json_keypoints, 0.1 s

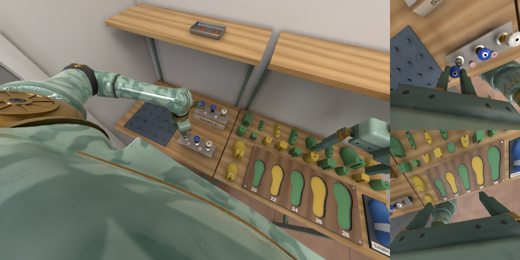R 405 -243 292, 0 0 -100, 0 -100 0, 110. L 327 253 97, 0 2 -100, -59 -81 -2, 25. Base. Head 32 59. Camera 94 36 631, 43 27 -86, 54 -84 0
{"right": {"points": [405.6, -242.5, 412.2, 405.5, -177.5, 292.2, 405.4, -307.5, 292.2]}, "left": {"points": [327.0, 250.3, 217.4, 313.6, 234.7, 97.1, 340.0, 270.7, 97.8]}, "base": [0.0, 0.0, 0.000], "head": [0.566, 1.034]}

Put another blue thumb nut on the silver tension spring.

{"right": {"points": [405.3, -242.3, 412.3, 405.2, -177.3, 292.3, 405.1, -307.3, 292.3]}, "left": {"points": [331.0, 241.1, 216.1, 320.3, 226.2, 96.1, 340.9, 256.5, 96.1]}, "base": [0.1, 0.0, 0.000]}
